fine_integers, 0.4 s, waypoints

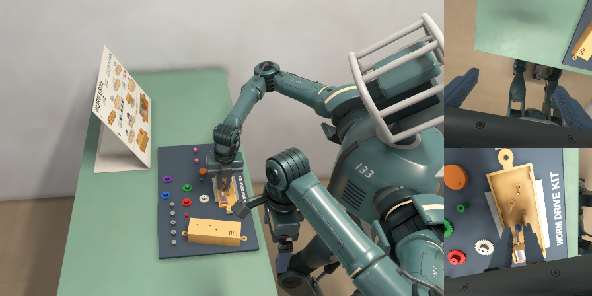R 405 -230 44, 0 0 -100, -100 -1 0, 16. L 359 208 327, 0 0 -100, 0 -100 0, 110. Base. Camera 544 720 1047, -10 -74 -66, -99 11 2
40537,-22963,4380,-22288,22107,-1,1649,35917,20768,32652,31413,-6,-7,11000,0,0,0

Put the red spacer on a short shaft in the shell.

41809,-21973,9238,-22310,22128,-48,1649,35903,20777,32656,31412,-5,-4,11000,-12,-14,0
